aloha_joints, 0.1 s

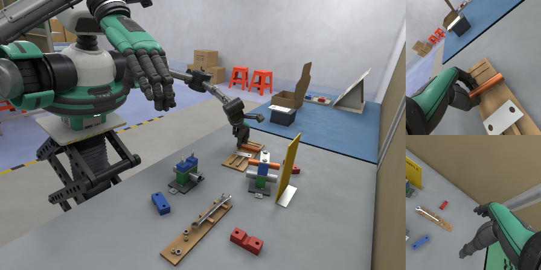R joints 113 46 -64 100 -107 99 -132, 556 -175 360, 0 0 -100, 100 0 0, 96, tips 15 -12 123, 21 106 124, 4 106 125, -13 107 122, -28 104 102. L joints 73 59 -69 98 46 -111 127, 514 391 24, 0 0 -100, 9 -100 0, 20, tips 15 -29 125, 24 -63 126, 6 -64 126, -10 -40 66, -22 -39 59. Torso joints 172. Base. Camera 889 -473 483, -51 76 -42, 81 58 6
[1.273, 1.032, -1.212, 1.707, 0.802, -1.932, 2.219, 0.21, 0.015, -0.029, 0.125, 0.024, -0.063, 0.126, 0.006, -0.064, 0.126, -0.010, -0.040, 0.066, -0.022, -0.039, 0.059, 1.980, 0.804, -1.117, 1.737, -1.859, 1.731, -2.302, 1.00, 0.015, -0.012, 0.123, 0.021, 0.106, 0.124, 0.004, 0.106, 0.125, -0.013, 0.107, 0.122, -0.028, 0.104, 0.102, 0.172, 0.000, 0.000, 0.000]

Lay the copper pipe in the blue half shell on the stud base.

[1.272, 1.032, -1.212, 1.708, 0.802, -1.931, 2.219, 0.03, 0.017, -0.045, 0.120, 0.023, -0.058, 0.124, 0.006, -0.056, 0.123, -0.010, -0.040, 0.064, -0.021, -0.039, 0.057, 1.980, 0.804, -1.117, 1.738, -1.859, 1.731, -2.302, 1.00, 0.015, -0.012, 0.123, 0.021, 0.106, 0.124, 0.004, 0.106, 0.125, -0.013, 0.107, 0.122, -0.028, 0.104, 0.102, 0.172, 0.000, 0.000, 0.000]
